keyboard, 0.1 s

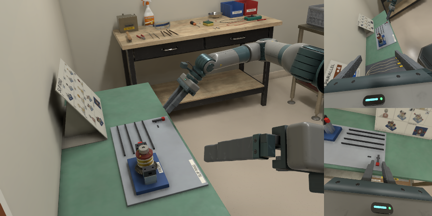R -27 619 1161, -69 69 -20, -27 0 96, 29. L 113 296 367, -44 57 70, 89 40 23, 128. Base. Camera 685, -4 47 88, 100 8 0

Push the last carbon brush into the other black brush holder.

-
